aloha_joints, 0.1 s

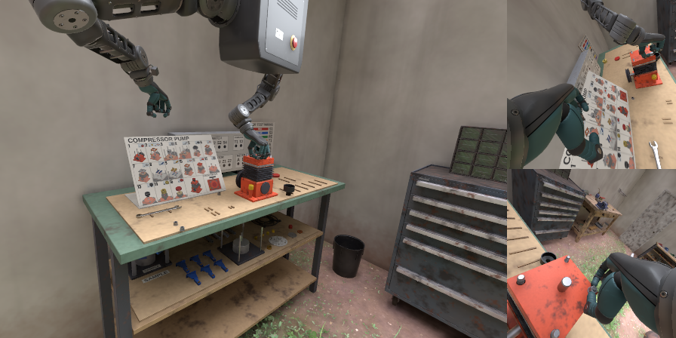R joints 46 44 -114 125 67 -74 -99, 72 -156 196, 0 0 -100, -99 -11 0, 4, tips 17 33 106, 18 60 108, 6 45 63, -10 42 56. L joints 30 70 -56 133 75 -50 -23, 341 160 362, -1 0 -100, -26 97 0, 30, tips 15 -16 107, 16 -78 108, 6 -44 74, -10 -40 66. Torso joints 700. Base. Camera -484 791 425, 51 -83 -24, -84 -53 6
[0.516, 1.227, -0.976, 2.313, 1.300, -0.864, -0.397, 0.31, 0.015, -0.016, 0.107, 0.016, -0.078, 0.108, 0.006, -0.044, 0.074, -0.010, -0.040, 0.066, 0.796, 0.765, -1.987, 2.178, 1.178, -1.289, -1.726, 0.04, 0.017, 0.033, 0.106, 0.018, 0.060, 0.108, 0.006, 0.045, 0.063, -0.010, 0.042, 0.056, 0.700, 0.000, 0.000, 0.000]

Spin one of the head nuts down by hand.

[0.516, 1.226, -0.976, 2.313, 1.298, -0.865, -0.396, 0.31, 0.015, -0.016, 0.107, 0.016, -0.078, 0.108, 0.006, -0.044, 0.074, -0.010, -0.040, 0.065, 0.694, 0.978, -1.890, 2.225, 1.165, -1.008, -1.489, 0.00, 0.018, 0.039, 0.103, 0.019, 0.055, 0.105, 0.006, 0.045, 0.064, -0.010, 0.042, 0.056, 0.700, 0.000, 0.000, 0.000]
